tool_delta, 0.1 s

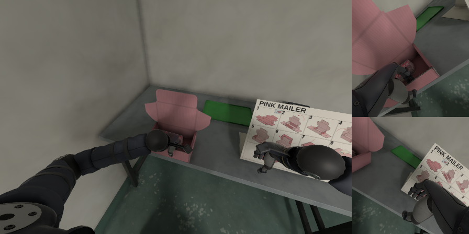R 312 458 269, -9 100 3, 30 0 95, 46, tips 14 16 124, 21 77 125, 3 78 125, -12 78 122, -27 80 109. L -14 537 376, 0 100 0, -32 0 -95, 24, tips 15 -28 124, 23 -66 125, 6 -67 126, -10 -40 61, -21 -39 55. Base. Head 17 41. Camera 600, 0 65 76, 100 0 0

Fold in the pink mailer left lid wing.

R500500500500500500499t500500500i500500500m500499500r500500500l500501500 L500500500500500500501t500501500i500499500m500499500r500500503l500500503 B500500500
